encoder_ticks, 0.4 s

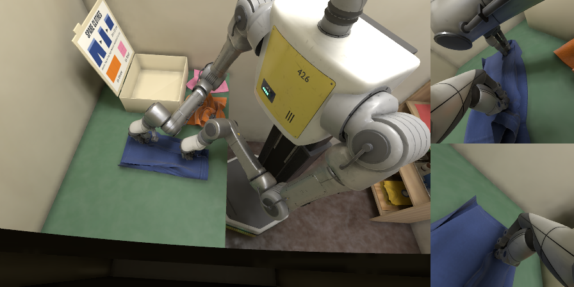R joints 4 27 -30 108 -10 -83 64, 525 -317 802, -4 -6 -100, 87 -50 0, 0, tips 16 37 135, 24 52 135, 5 54 135, -11 52 131. L joints 15 1 -80 100 -19 -85 65, 353 -161 802, 0 0 -100, -94 34 0, 0, tips 18 -50 134, 26 -59 136, 7 -49 134, -11 -52 132. Torso joints 822. Base. Camera 480 268 1654, -25 -43 -87, -89 45 3
2090,2355,1711,3271,1939,1101,2777,0,16,37,135,24,52,135,5,54,135,-11,52,131,2219,2060,1142,3184,1831,1081,2784,0,18,-50,134,26,-59,136,7,-49,134,-11,-52,132,822,0,0,2048

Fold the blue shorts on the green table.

2091,2360,1711,3297,1934,1093,2765,0,20,72,120,20,33,126,5,44,130,-11,51,131,2217,2065,1144,3213,1822,1069,2778,0,22,-78,118,21,-41,128,6,-42,131,-11,-52,132,822,0,0,2048
